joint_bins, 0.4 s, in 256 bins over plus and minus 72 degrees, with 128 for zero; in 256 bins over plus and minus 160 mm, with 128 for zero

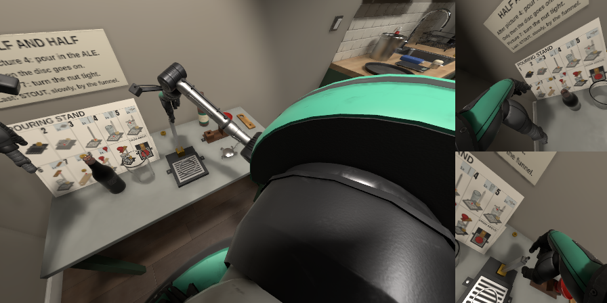R joints 33 30 -10 99 18 -88 30, 571 -319 245, 2 2 -100, 94 -33 1, 20, tips 15 22 124, 15 72 125, 7 43 73, -10 40 66, -22 39 59. L joints 57 11 -36 91 19 -99 35, 584 63 331, 0 0 -100, -100 0 0, 96, tips 15 12 123, 21 -106 124, 4 -106 125, -13 -107 122, -28 -104 102. Torso joints 322. Base. Head -50 47. Camera 73 -62 626, 40 -53 -75, -77 -64 4

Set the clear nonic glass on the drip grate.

132 128 128 129 129 123 127 53 128 128 128 128 128 128 128 128 128 128 128 128 128 128 128 128 128 128 128 128 128 128 255 128 128 128 128 128 128 128 128 128 128 128 128 128 128 128 128 128 128 128 128 128
